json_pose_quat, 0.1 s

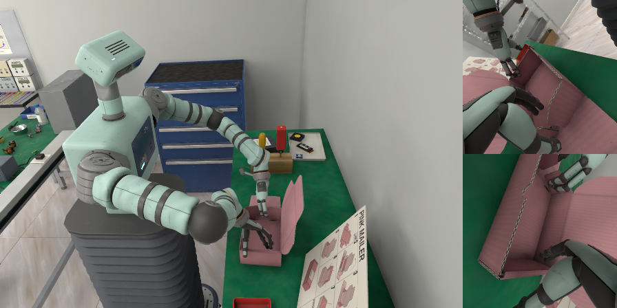R 432 -138 903, 18 -59 -78, 76 59 -27, 81, tips 14 -9 104, 18 88 105, 4 90 105. L 458 82 877, 16 -1 -99, -2 100 -1, 51, tips 13 -8 104, 18 -71 105, 4 -71 105. Base. Camera 444 -852 1745, -9 83 -55, 100 6 -6
{"right": {"position": [0.432, -0.138, 0.903], "rotation": [0.212, 0.377, 0.866, -0.251], "gripper": 0.081, "thumb": [0.014, -0.009, 0.104], "index": [0.018, 0.088, 0.105], "middle": [0.004, 0.090, 0.105]}, "left": {"position": [0.458, 0.082, 0.877], "rotation": [0.081, -0.009, 0.997, -0.007], "gripper": 0.051, "thumb": [0.013, -0.008, 0.104], "index": [0.018, -0.071, 0.105], "middle": [0.004, -0.071, 0.105]}, "base": [0.000, 0.000, 0.000]}

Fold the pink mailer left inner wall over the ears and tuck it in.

{"right": {"position": [0.429, -0.134, 0.912], "rotation": [0.133, 0.433, 0.874, -0.176], "thumb": [0.013, -0.010, 0.104]}, "left": {"position": [0.459, 0.082, 0.887], "rotation": [0.063, -0.007, 0.998, -0.014], "gripper": 0.053, "thumb": [0.013, -0.007, 0.104]}}
